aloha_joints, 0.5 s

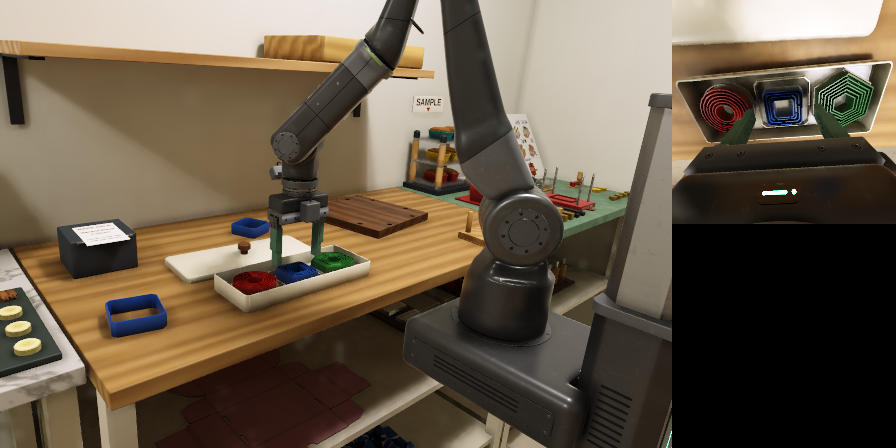R joints -37 31 107 0 42 38, 405 181 920, 0 0 -100, -1 -100 0, 85. Torso joints 471. Base. Camera -310 741 1270, 70 -65 -30, -66 -75 6
[-0.651, 0.545, 1.866, 0.000, 0.729, 0.656, 0.77, 0.471, 0.000, 0.000, 0.000]

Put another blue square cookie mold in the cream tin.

[-0.473, 0.628, 1.611, 0.002, 0.903, 0.342, 0.77, 0.471, 0.000, 0.000, 0.000]
